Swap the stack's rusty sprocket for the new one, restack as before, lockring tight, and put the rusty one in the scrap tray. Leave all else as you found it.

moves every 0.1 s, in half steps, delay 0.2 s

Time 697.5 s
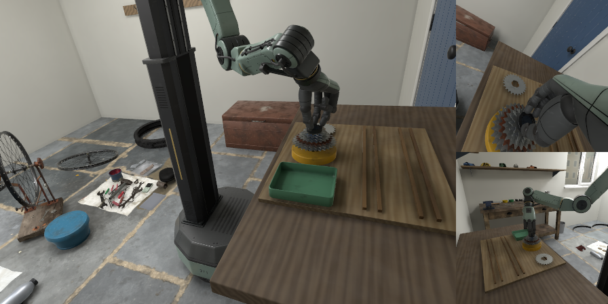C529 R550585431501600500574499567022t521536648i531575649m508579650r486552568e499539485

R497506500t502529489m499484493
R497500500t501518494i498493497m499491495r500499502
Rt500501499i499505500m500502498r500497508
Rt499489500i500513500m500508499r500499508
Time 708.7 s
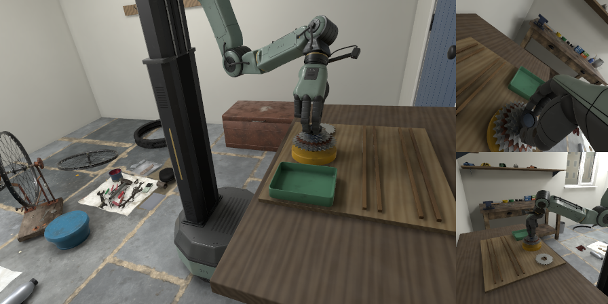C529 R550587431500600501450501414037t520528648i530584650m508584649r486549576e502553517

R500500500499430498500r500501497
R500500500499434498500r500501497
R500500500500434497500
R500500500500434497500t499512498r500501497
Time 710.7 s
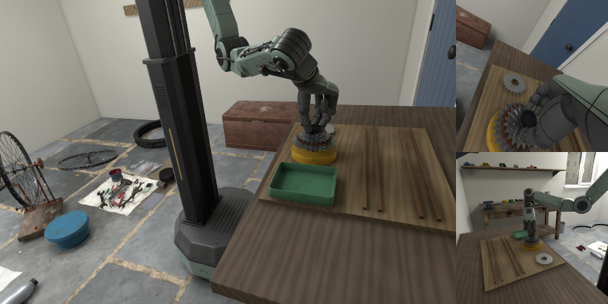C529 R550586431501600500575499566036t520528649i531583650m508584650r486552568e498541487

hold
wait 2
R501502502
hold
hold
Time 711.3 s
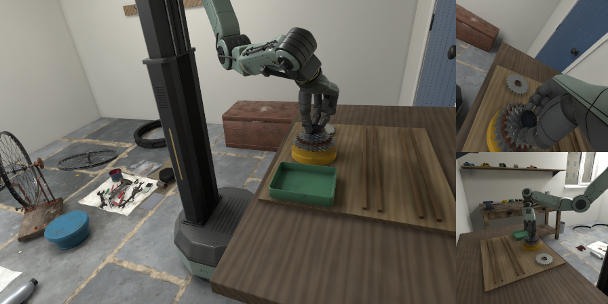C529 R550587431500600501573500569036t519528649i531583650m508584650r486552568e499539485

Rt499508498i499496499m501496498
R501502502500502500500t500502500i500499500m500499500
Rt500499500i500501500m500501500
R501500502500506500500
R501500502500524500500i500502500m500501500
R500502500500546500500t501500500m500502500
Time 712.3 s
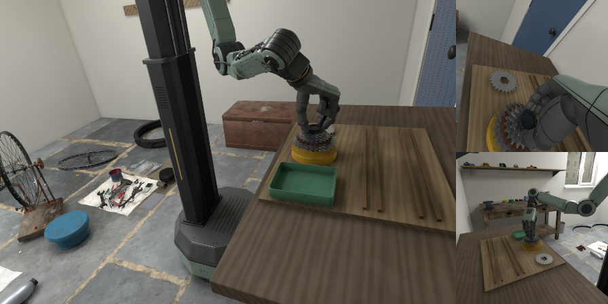C529 R550587431500600501591500540043t519524649i531586650m508587650r486552568e495545493

R500500500499582498500t500501500r500497507
R500500500497578500500r500497508
R500500500498572501500r500499507
R500500500500570500500r500499505
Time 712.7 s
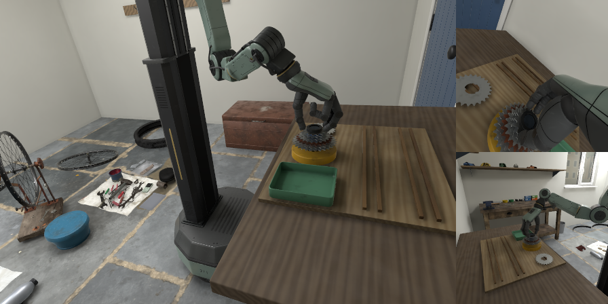C529 R550587431500600501597500477047t520523649i531588650m508589650r486550571e489553510

R500500500498568501500
R500500500498564501500r500500502
R500500500498564501500
R500500500498564501500
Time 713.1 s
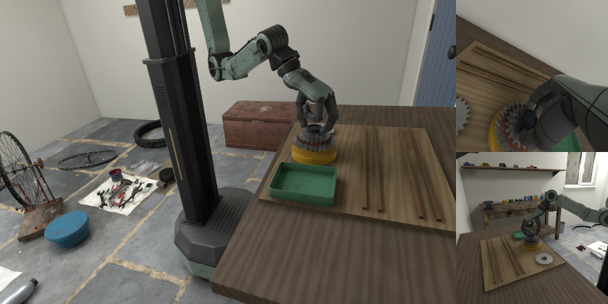C529 R550587432500600501571501430046t520524649i531588650m508589650r486548579e488556521

R502500499498564501500
R502500499500564500500
R500500500501566502500
R500500500500570503500
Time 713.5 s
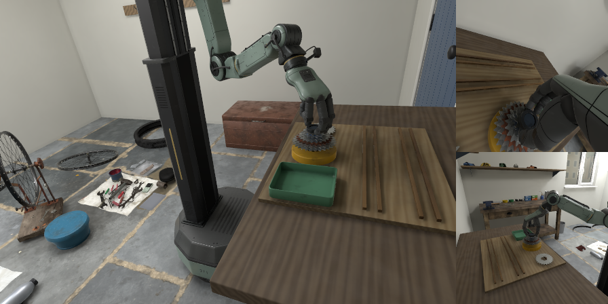C529 R550587431501600500523500403046t520524649i531588650m508589650r486549580e489557525

R502500499500572503500
R502500499501574502500
R500500500501580502500
R500500500501584502500
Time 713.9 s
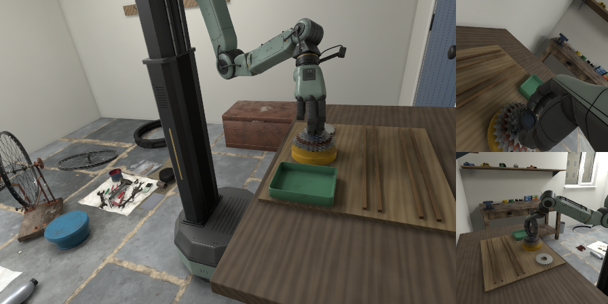C529 R550587431501600500470500405046t520524649i531588650m508589650r486549580e496555522

R502498499501576502500m500499500
R501500502503564503500
R501498502503540503500
R500498500
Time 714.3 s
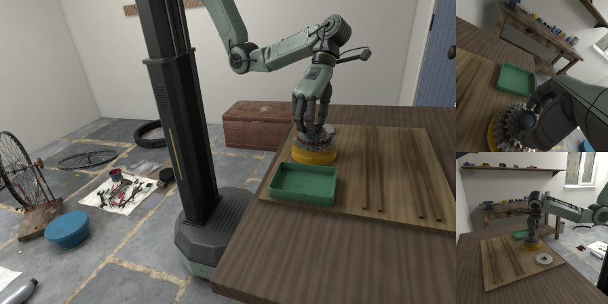C529 R550587431501600499421500438046t520524649i531588650m508589650r486549580e508550512

R500500500502502499500
hold
Rt500502500i500499500m500499500
Rt500506500i500496500m500495500
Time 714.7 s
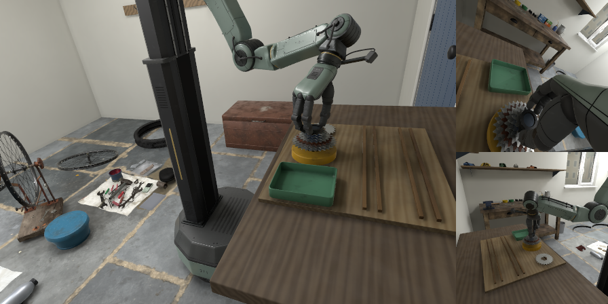C529 R550587431500600500414500448046t520524649i531588650m508588650r486549580e512547508

R500500500500498500500t500506500i500492500m500494500
Rt500506500i500495500m500494500
R500500500500496500500t500504499i499499500m500499499
R500500500500480500500t500509498i499498499m500497498r500500498
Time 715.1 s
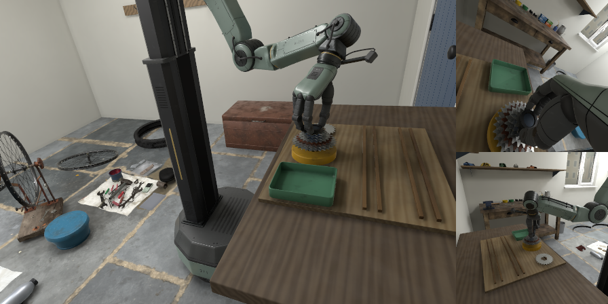C529 R550587431500600500415501448039t520527649i531585650m508585650r486549580e512547508

R500500500500460500500t500513497i499495499m500496498r500500496
R500500500500440500500m500495498
R500500500499426498500r500500496
R498500501499420498500r500500497
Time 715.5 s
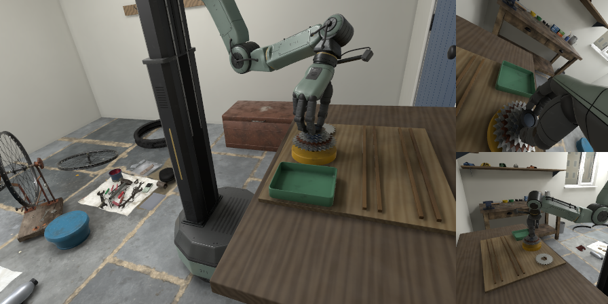C529 R550587431500600501428501430038t520528649i531585650m508584650r486549577e509549511

R500500500499422498500r500500497
R500500500499426498500r500501497
R500500500499428498500
R500500500499432498500r500501497
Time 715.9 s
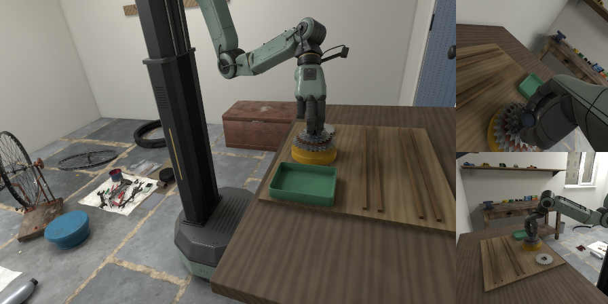C529 R550587431500600501480501402037t520528649i531585650m508584650r486549573e497555521

R500498500499434498500
R500500500499434498500r500501497
R502500499499436498500
R502498499500436500500
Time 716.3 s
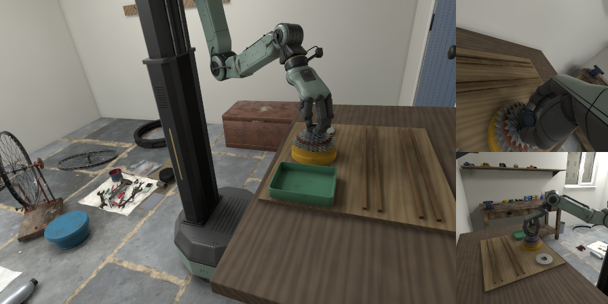C529 R550587432500600500532500405037t520528649i531585650m508584650r486550569e489557525

R502498499502436499500
R502500499502436499500
R502498499500434500500
R501498502500432500500
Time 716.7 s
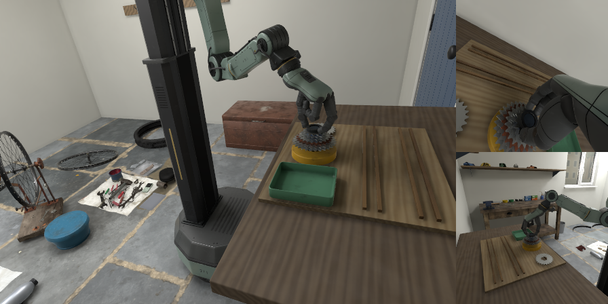C529 R550587431500600500573500432037t519528649i531585650m508584649r486551568e487556522

R501500502502428499500
R502500499502422499500
R503498500500418500500
R501498502500414500500
